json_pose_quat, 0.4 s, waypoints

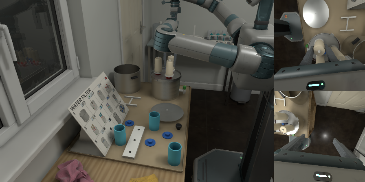R 525 -471 404, 0 0 -100, 0 -100 0, 128. L 507 -130 257, 0 0 -100, 99 10 0, 49. Base. Camera 362 1202 790, 24 -84 -48, -97 -25 -3
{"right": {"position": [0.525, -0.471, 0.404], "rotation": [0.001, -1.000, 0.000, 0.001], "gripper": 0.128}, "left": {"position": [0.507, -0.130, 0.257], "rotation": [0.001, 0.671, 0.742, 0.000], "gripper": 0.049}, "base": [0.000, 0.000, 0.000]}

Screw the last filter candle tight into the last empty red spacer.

{"right": {"rotation": [0.000, -1.000, 0.000, 0.001]}, "left": {"position": [0.507, -0.128, 0.257], "rotation": [0.000, 0.955, 0.298, 0.000], "gripper": 0.043}}
